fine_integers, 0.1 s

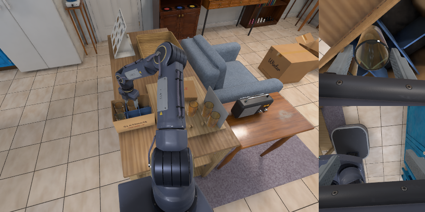R 370 -317 595, 0 0 -100, 0 -100 0, 110. L -30 687 111, 1 0 -100, 72 -70 0, 62. Base. Head 76 52. Camera -11 75 828, 15 60 -78, 97 -25 0
36999,-31724,59458,31416,-7,-22,11000,-3018,68660,11051,-28938,-12220,-130,6179,0,0,0,13216,9015

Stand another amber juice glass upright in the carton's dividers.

37012,-31732,59454,31422,-7,-30,11000,-3009,68681,11114,-28937,-12220,-99,6979,6,3,0,13215,9015
